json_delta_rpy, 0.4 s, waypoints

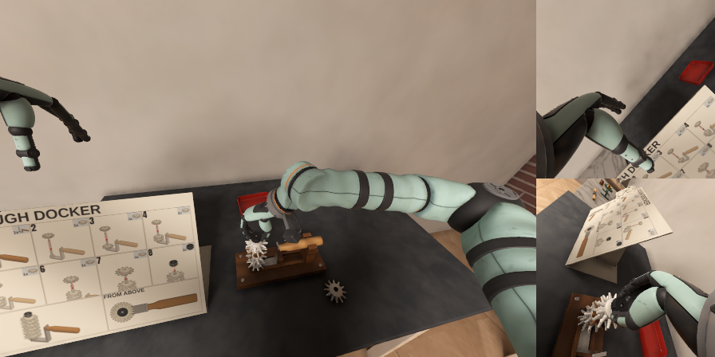R 466 -35 157, 0 -1 -100, 49 87 -1, 21, tips 13 23 104, 20 57 105, 6 56 105. L 489 274 397, 0 0 -100, -100 0 0, 81, tips 13 10 103, 18 -89 104, 3 -90 105. Base. Camera 185 -13 531, 81 -13 -58, -14 -99 3

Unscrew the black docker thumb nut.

{"right": {"position": {"x": 1.2, "y": 0.4, "z": 0.3}, "rotation": {"roll": 0.5, "pitch": 0.5, "yaw": 50.3}, "grip": 0.08, "thumb": {"thumb_x": -0.1, "thumb_y": 11.6, "thumb_z": -3.1}, "index": {"index_x": -0.8, "index_y": -5.5, "index_z": -1.2}, "middle": {"middle_x": -0.1, "middle_y": -6.4, "middle_z": -2.0}}, "left": {"position": {"x": 0.4, "y": 0.1, "z": -0.3}, "rotation": {"roll": 0.0, "pitch": 0.1, "yaw": 0.0}}, "base": {"forward": -0.1, "left": 0.0, "turn_left": 0.0}}
